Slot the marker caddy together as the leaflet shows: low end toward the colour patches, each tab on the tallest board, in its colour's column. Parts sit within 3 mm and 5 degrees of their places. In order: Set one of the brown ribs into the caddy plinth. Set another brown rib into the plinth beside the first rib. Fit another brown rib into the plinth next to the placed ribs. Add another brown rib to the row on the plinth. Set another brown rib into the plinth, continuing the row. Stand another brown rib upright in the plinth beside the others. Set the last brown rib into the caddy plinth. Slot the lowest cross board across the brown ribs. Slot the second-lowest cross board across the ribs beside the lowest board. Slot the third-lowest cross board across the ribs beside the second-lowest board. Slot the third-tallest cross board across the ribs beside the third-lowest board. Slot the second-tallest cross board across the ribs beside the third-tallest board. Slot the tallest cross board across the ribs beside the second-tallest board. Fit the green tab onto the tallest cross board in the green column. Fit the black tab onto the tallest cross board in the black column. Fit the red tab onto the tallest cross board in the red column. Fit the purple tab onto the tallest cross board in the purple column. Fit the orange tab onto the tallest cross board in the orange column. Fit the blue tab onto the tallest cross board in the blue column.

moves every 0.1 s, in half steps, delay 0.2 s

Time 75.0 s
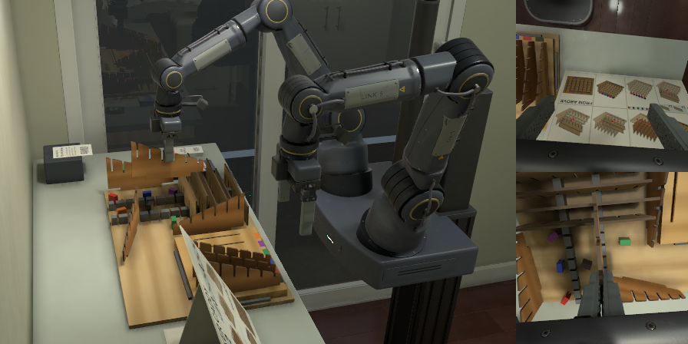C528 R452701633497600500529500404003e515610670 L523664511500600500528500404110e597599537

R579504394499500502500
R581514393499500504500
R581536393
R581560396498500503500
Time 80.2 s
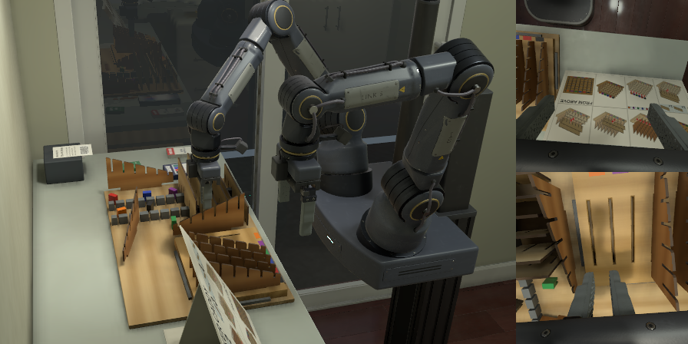C528 R475713603500600500528500404017e514610655 L523664511500600500528500404110e597599537

R427500608
R425500609
R427498611
R428498609e477526545
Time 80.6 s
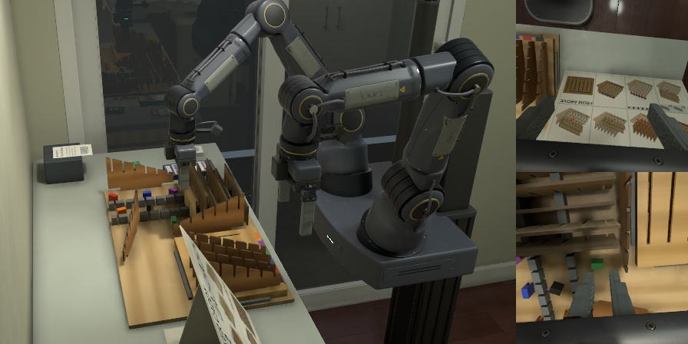C528 R459713625500600500528500404017e511612666 L523664511500600500528500404110e598599537

R427500608
R427500608
R428498606
R434498598
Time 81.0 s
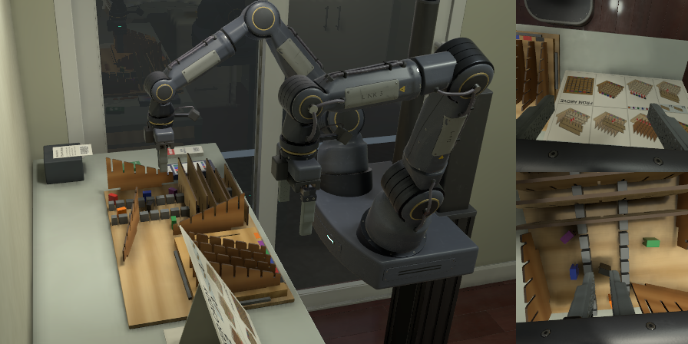C528 R441713652500600500528500404017e505619677 L523664512500600500528500404110e598599537

R440500588
R456506565
R475510541
R491506518
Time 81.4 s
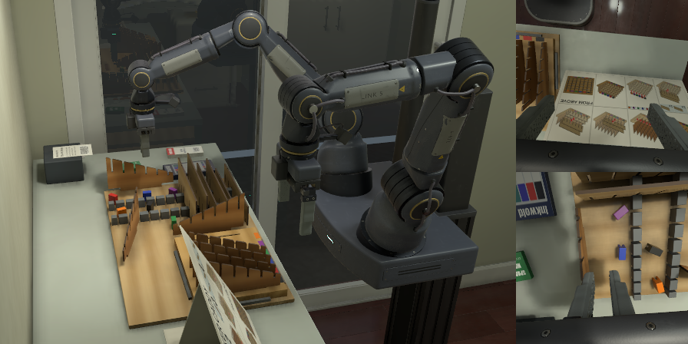C528 R428713669500600500528500404017e500626681 L523664512500600500528500404110e598599537

hold
R501498498
hold
hold
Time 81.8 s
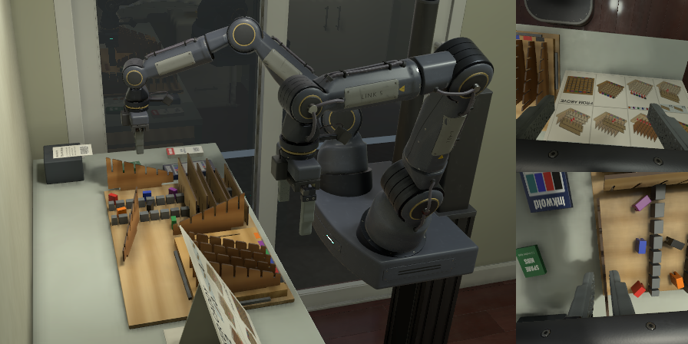C528 R424714675500600500528500404017e498629683 L523664512500600500528500404110e598599537

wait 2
R502498497
hold
R503498500
hold
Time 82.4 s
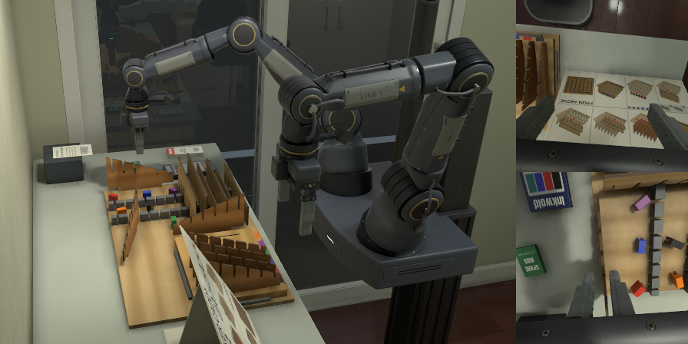C528 R424714675500600500528500404017e498629682 L523664512500600500528500404110e598599537

hold
R503514500
R503534500
R503560500
R502572501
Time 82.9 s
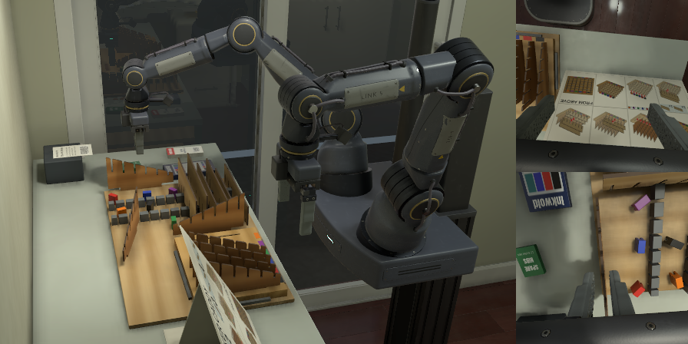C528 R424715674500600500528500404017e498629682 L523664512500600500528500404110e598599537

R503564502
R503542502
R503518500
hold
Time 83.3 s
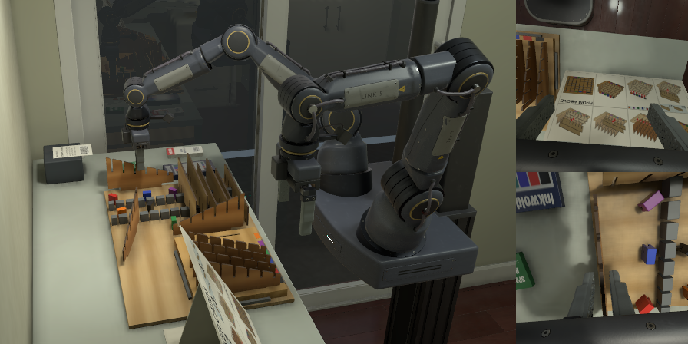C528 R425730675500600500528500404017e494636683 L523664512500600500528500404110e598599537

hold
R500498500500500500483
hold
R503498500
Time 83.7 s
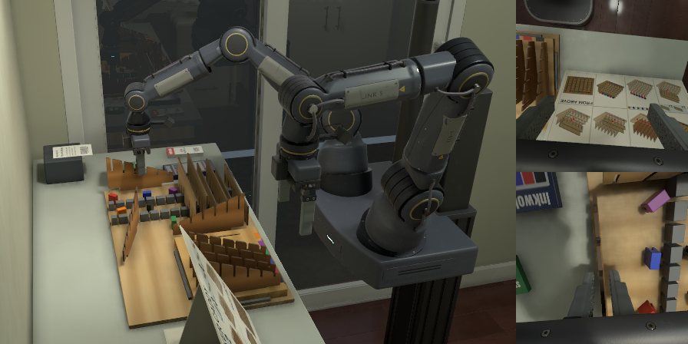C528 R425731675500600500528500404017e494636683 L523664512500600500528500404110e598599537

hold
hold
hold
hold
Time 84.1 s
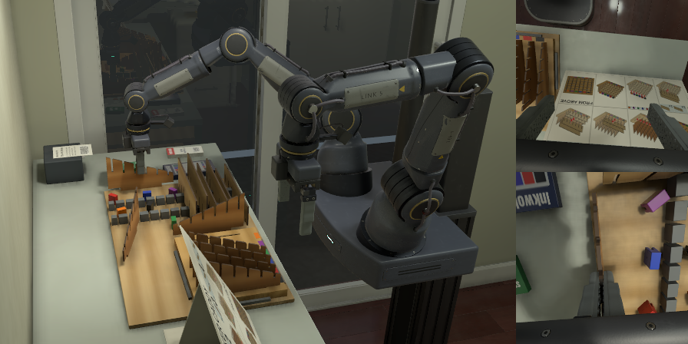C528 R425731674500600500528500404003e494636683 L523664512500600500528500404110e598599537

hold
R502484501
R502466501
R501436498
R501410498
R505394497
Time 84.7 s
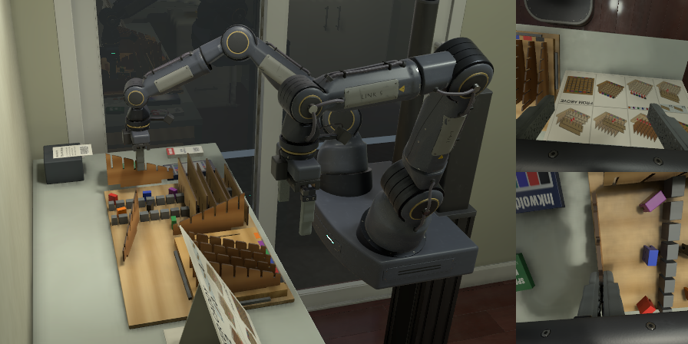C528 R424725675500600500528500404003e496633682 L523664512500600500528500404110e598599537

R510392490
R524410470
R541438448499500502500
R560468422
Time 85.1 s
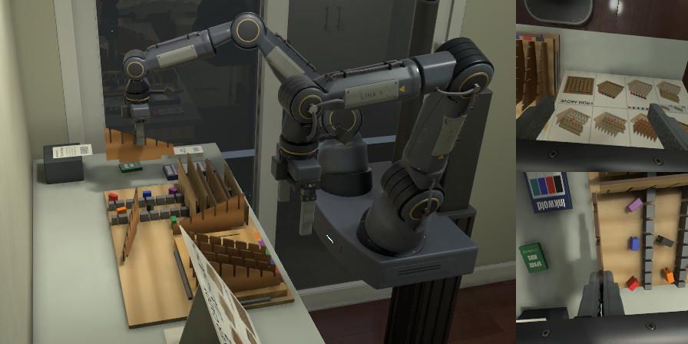C528 R426705673500600500528500404003e500626682 L523664512500600500528500404110e598599537

R576486402499500502500
R583496393499500502500
R586498387498500503500
R583498390e533472481
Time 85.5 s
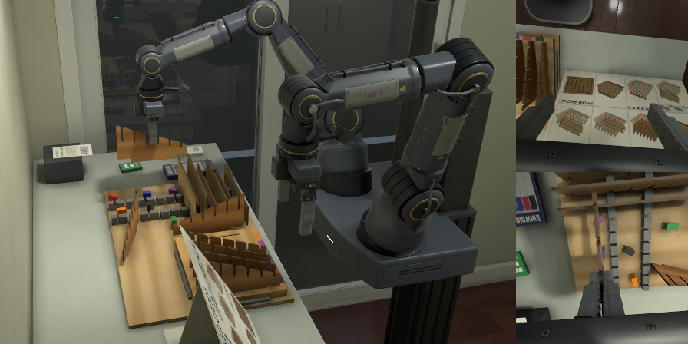C528 R439700656498600500528500404003e509616678 L523664512500600500528500404110e598599537

R586498389499500502500
R583498393499500502500
R583500390498500503500
R582504391
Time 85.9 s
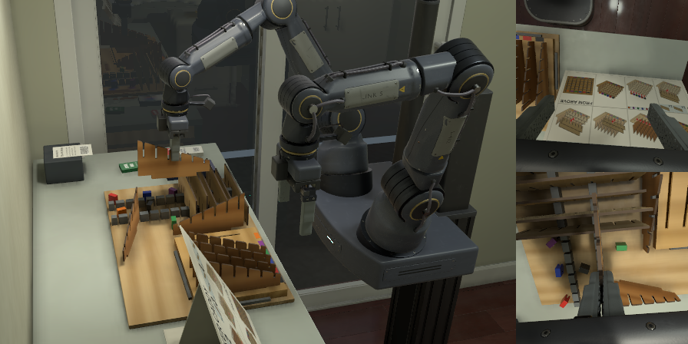C528 R456700632496600499528500404003e517609674 L523664511500600500528500404110e597599537

R585514391499500502500
R585540391500500503500
R582566391499500504500
R575584403
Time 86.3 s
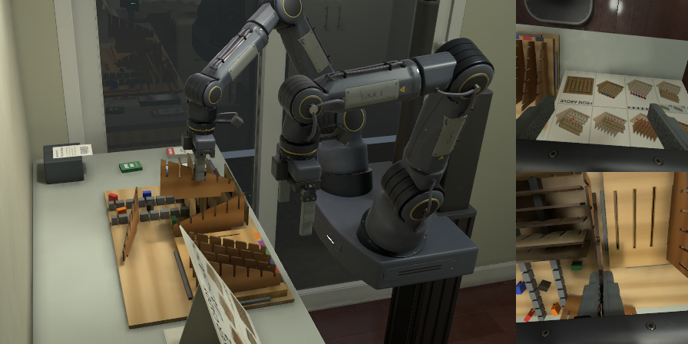C528 R474702609494600498528500404003e520606665 L523664511500600500528500404110e597599537

R562590422
R541574448497500500500
R522546472
R509520492
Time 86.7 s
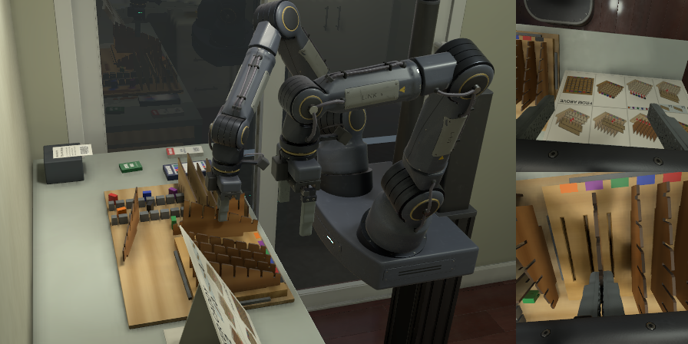C528 R488719590493600499528501404003e517609648 L523664511500600500528500404110e597599537

hold
R500498503
hold
hold
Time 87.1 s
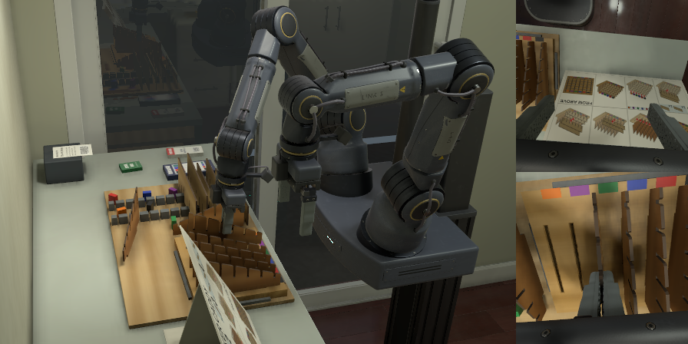C528 R490724588493600497528500404003e516612642 L524664511500600500528500404110e598599537

hold
hold
R499498504
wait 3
R503500502
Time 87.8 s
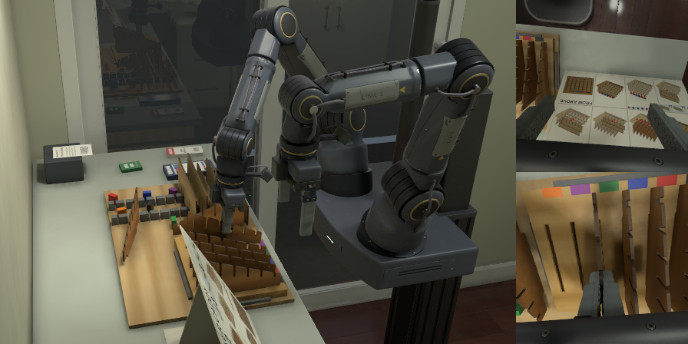C528 R489723588493600497528500404003e516612643 L523664511500600500528500404110e597599537

R503504502
R502508501
R502510501
R503510502
R507508503
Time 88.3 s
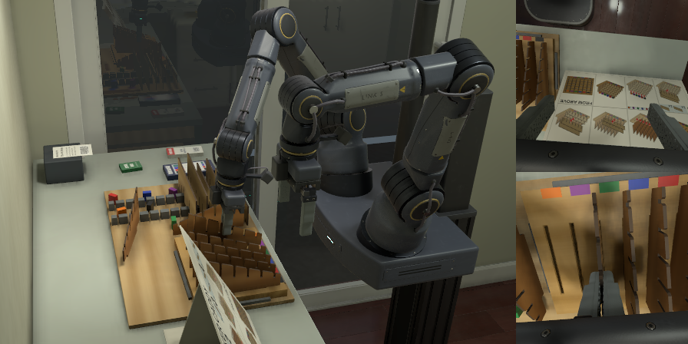C528 R489725588493600497528500404003e515612642 L523664511500600500528500404110e597599537

R507506503501500498500
R503506502501500496500
R502510501501500493500
R500510503502500491500
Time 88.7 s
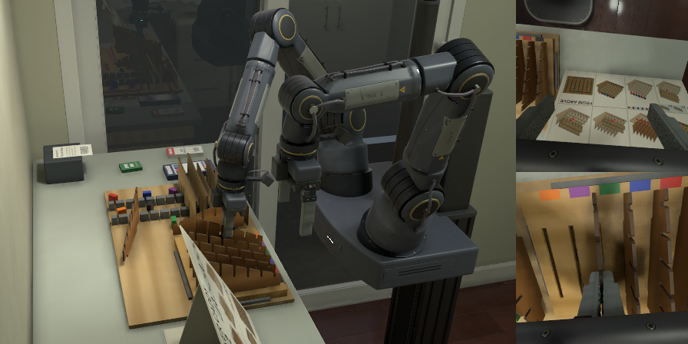C528 R490727588493600498528500404003e515613641 L523664511500600500528500404110e597599537

R499508502503500493500
R499508502502500494500
R499508502501500496511
R502506501
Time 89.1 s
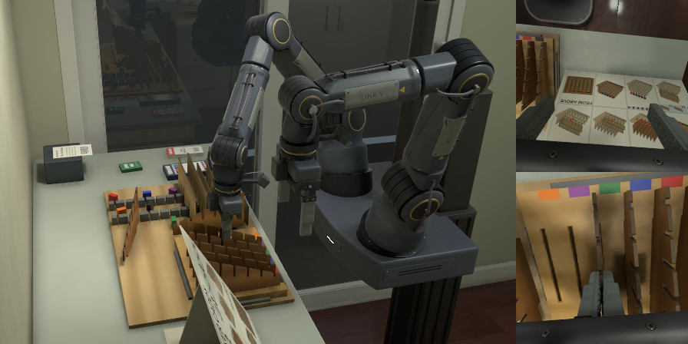C528 R489729588498600499528500404003e512615641 L523664511500600500528500404110e598599537

R502502501
hold
hold
hold
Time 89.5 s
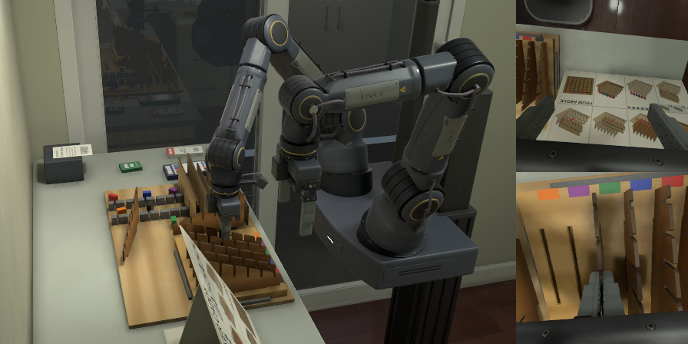C528 R489730588500600500528500404010e511616640 L524664511500600500528500404110e598599537

hold
hold
R500484503
R500468503
R502442501e512480527
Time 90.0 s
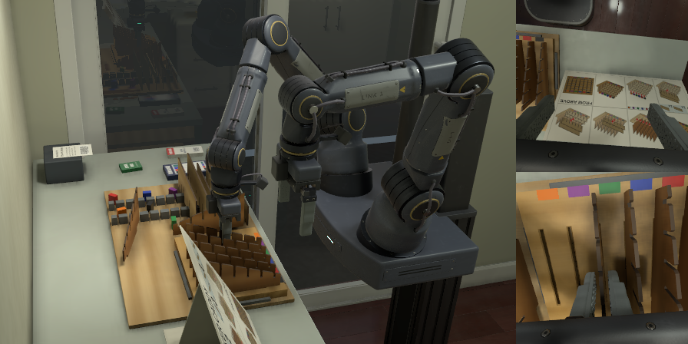C528 R489729588500600500528500404014e511616641 L523664511500600500528500404110e598599537

R502426501500500500503
R491430505500510500500
R478452508500522500500
R456476513500540500500
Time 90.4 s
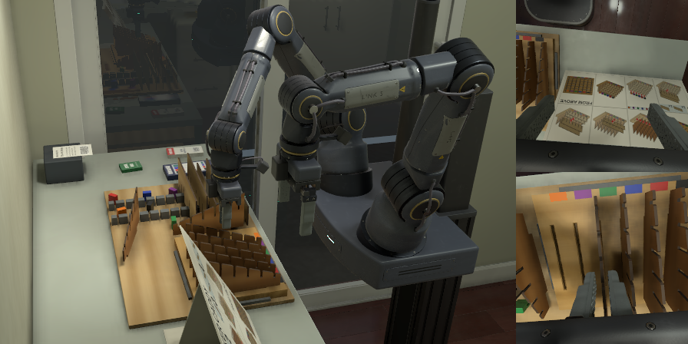C528 R489717588499600499527500404014e514612645 L524664511500600500528500404110e598598537

R434492519501558498500
R420498523501572498500
R413500525500580500500
R410500526499584502500
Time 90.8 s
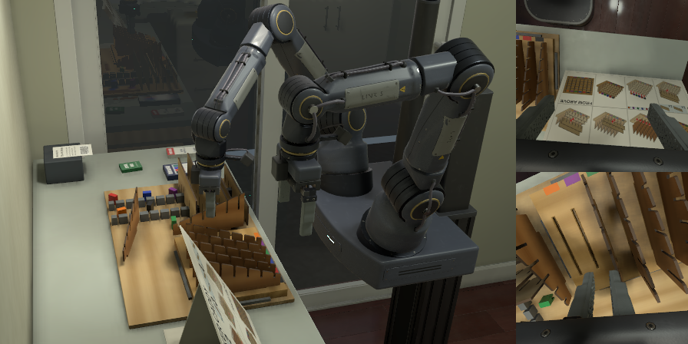C528 R476713591500600500487500401017e513612646 L523664511500600500528500404110e597598537

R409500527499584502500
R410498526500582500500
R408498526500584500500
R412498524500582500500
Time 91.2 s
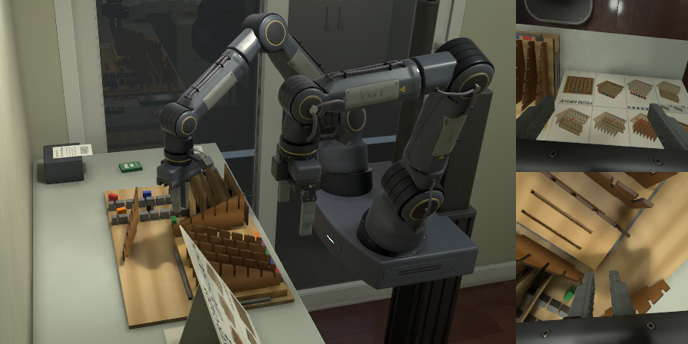C528 R459713596500600500438500422017e510616644 L523664511500600500528500404110e598598537

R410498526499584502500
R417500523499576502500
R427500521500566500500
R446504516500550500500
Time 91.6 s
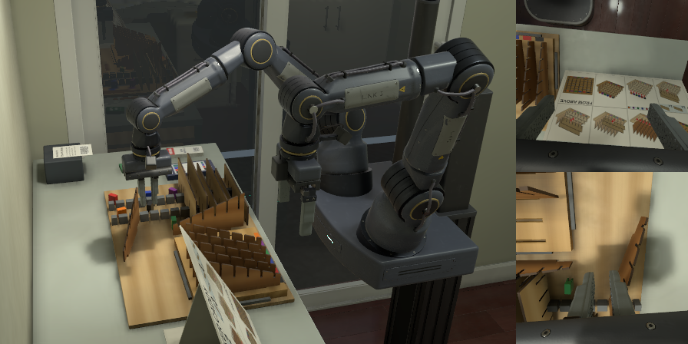C528 R438713601500600500403500477017e501627638 L523664511500600500528500404110e598598537

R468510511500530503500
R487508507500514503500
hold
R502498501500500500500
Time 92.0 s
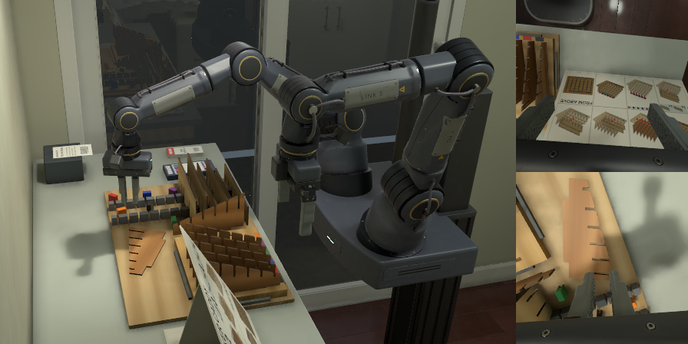C528 R429714603500600500400500503017e498633636 L523664511500600500528500404110e598598537

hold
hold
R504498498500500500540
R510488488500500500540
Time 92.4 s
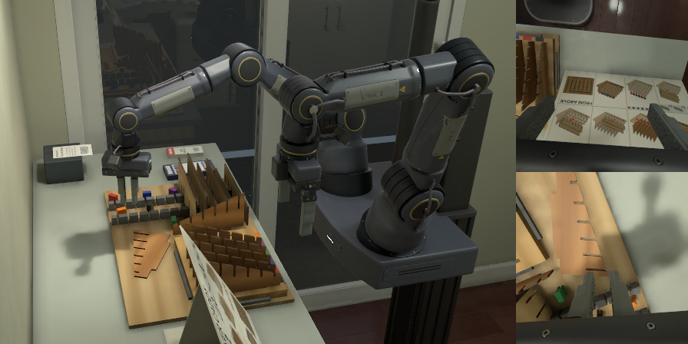C528 R429714603500600500400500503017e497634636 L523664511500600500528500404110e598598537

R520480472500498500540
R537482445500498500540
R551494423500496500540
R551514420500496500529e517504465
